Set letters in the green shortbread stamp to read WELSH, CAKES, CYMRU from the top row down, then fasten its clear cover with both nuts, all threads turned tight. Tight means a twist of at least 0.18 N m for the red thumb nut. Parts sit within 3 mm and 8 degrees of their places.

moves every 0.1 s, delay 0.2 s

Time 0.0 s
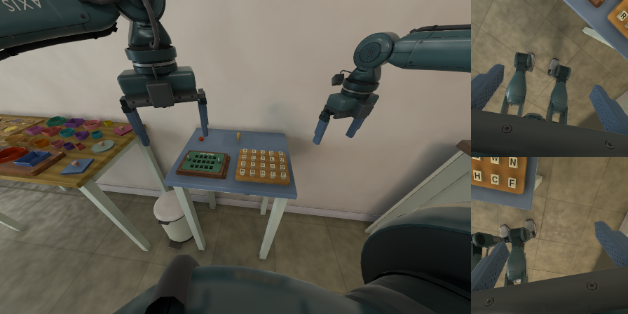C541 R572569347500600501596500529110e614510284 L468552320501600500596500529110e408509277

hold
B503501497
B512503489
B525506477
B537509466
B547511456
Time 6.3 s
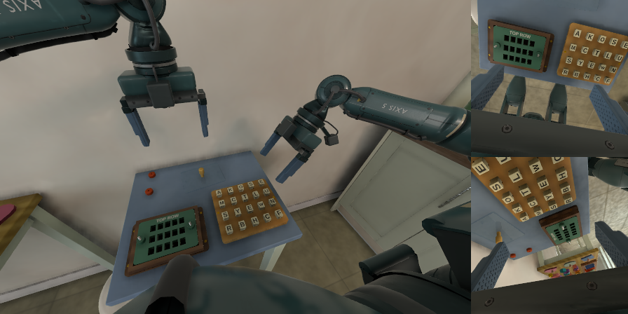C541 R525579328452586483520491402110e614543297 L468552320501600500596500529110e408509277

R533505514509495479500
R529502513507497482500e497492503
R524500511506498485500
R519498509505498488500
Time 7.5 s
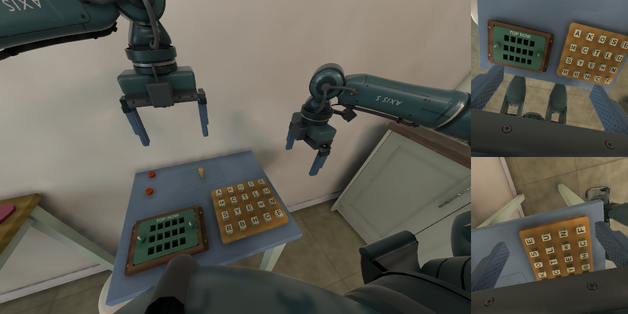C541 R547581337500600500529500404109e612537300 L468552320501600500596500529109e408509277

R461512486500500500460e480494520 L458505476500506500460
R457513484500500500460 L454506473500506500460
R455514483500500500460 L451506472500506500466
R456514484500500501464 L451506472499506500500e464512461
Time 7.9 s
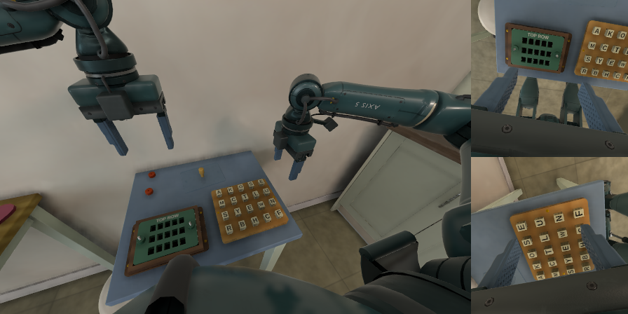C541 R533586332500600500528500404073e606535306 L453553311501600500597499522073e395512269

R460513485 L451506472499506501500
R467511487 L452505472500506501500
R474509490500500500500 L451506472500507500500
R486505494 L451506472499507500500
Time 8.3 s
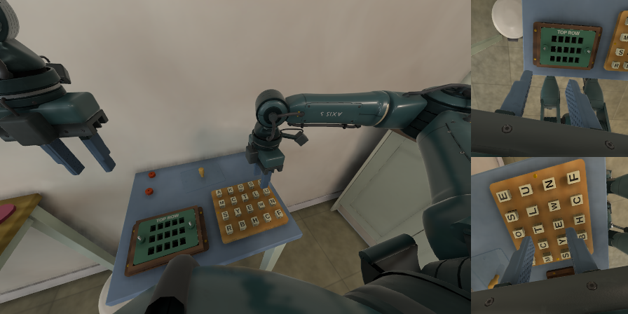C541 R516592326500600500528500404037e592535317 L432556299500600500599500513044e379517253

R495501498 L451506472499506501500
L454505473500506501500e487516454
L456505474500506501500e491515456
L463504478500505500500
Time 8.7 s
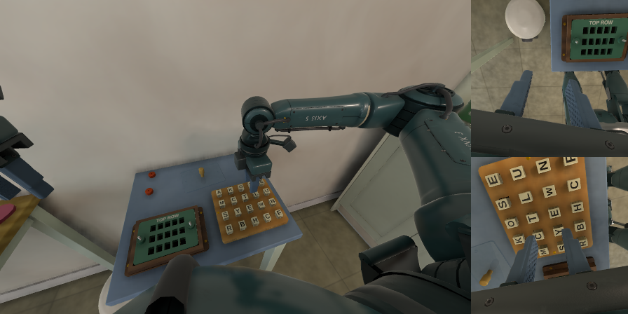C541 R510594324500600500528500404032e585536320 L411559287500600500600500504044e369526233

L471503484500503500500
L484502492
L495501497499501501500
L500500500
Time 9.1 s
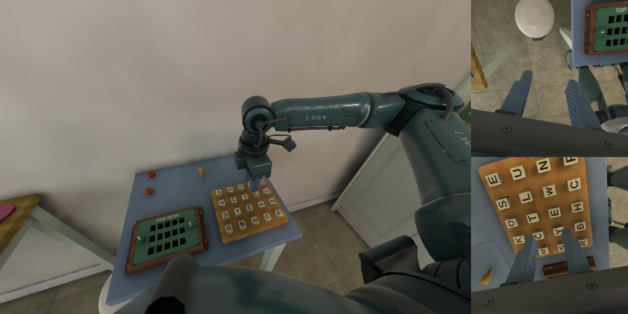C541 R510593324500600500528500404032e585536320 L397560279501600501600499498044e366533217

hold
R501502500
R505509500
R511517500
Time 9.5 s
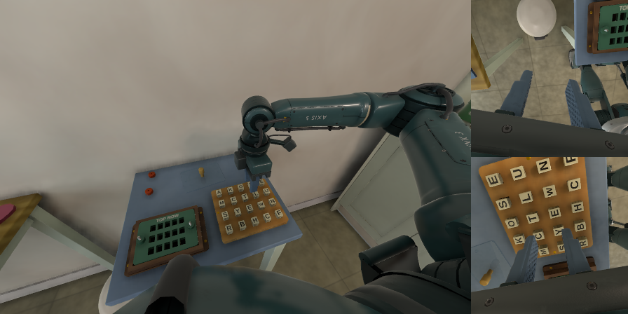C541 R510593324500600500528500404032e585536320 L397560279500600500600500497044e366533216

R516526501
R518531501
R518535501
R516536501e512512493
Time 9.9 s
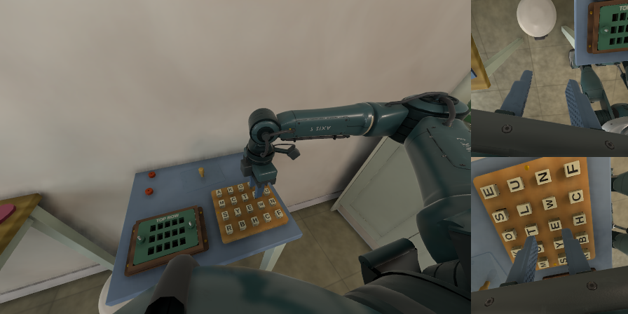C541 R515602324500600500528500404032e589539319 L397560279500600500600500497044e366533216

R510532500
R504524500
R501514500
hold
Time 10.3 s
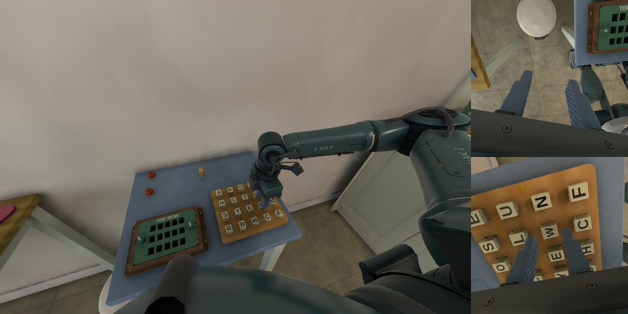C541 R521616324500600500528500404032e594545316 L397560279500600500600500497044e366533216

hold
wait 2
R499505500500499500500
R498510499500498500500
R498510499
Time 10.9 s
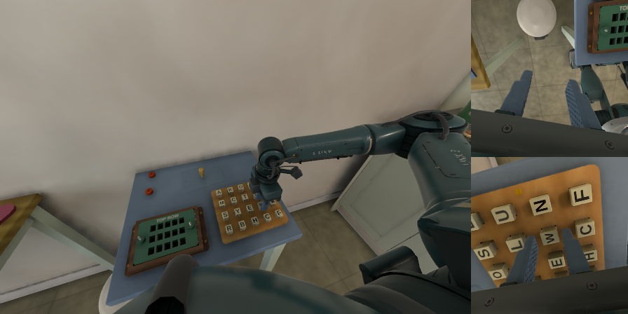C541 R521618324500600500528500404032e594547316 L397561279500600500600500497044e366533216

R499507500500500500485
hold
R501502500
R500500500
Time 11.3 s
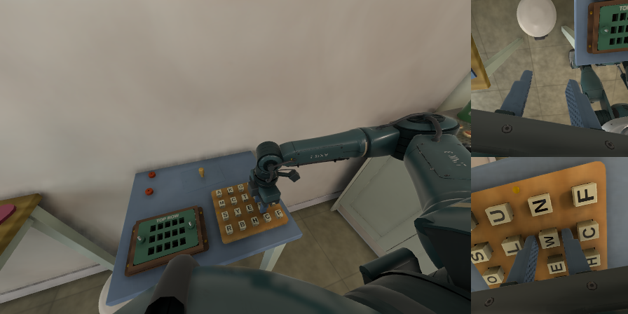C541 R520622324500600500530500405028e593548316 L397560279500600500600500497044e366533216

hold
R500499500500500500495
R500497500
R500487500
R498477500
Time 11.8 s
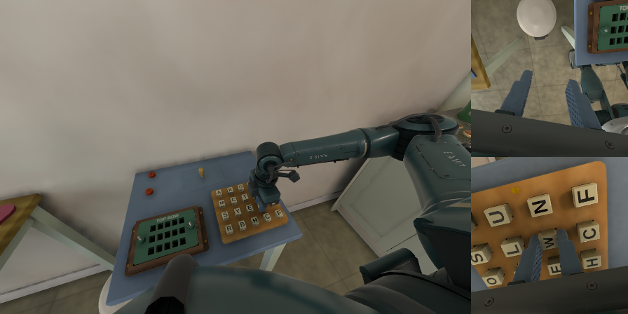C541 R520622324500600500530500404021e593549316 L397560279500600500600500497044e366533216

R488471498
R475472495
R460482492e463492520
R450493490e451495521
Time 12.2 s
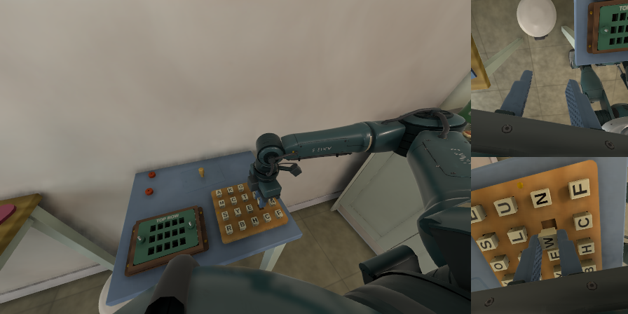C541 R518614324500600500530500404021e592545317 L397560279500600500600500497044e366533216

R446499488
R446500488
R446500488
R446500489
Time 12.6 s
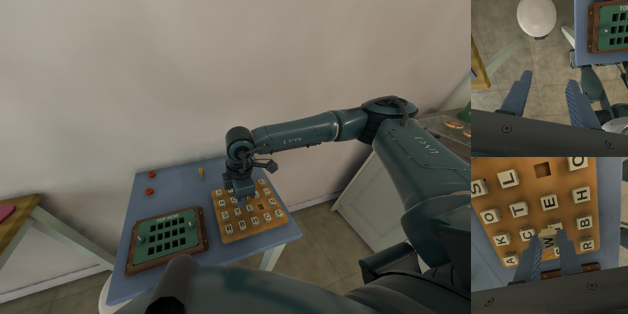C541 R499609320500600500530500404021e573543325 L397560279500600500600500497044e366533216

R446500489500501500500
R446500488
R446500488
R447500489
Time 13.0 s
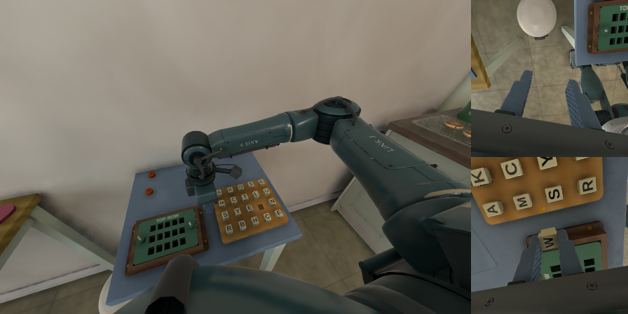C541 R476609315501600500529499404021e549545328 L397560279500600500600500497044e366533216

R447500489
R447501489501501501500
R449503489
R455508491
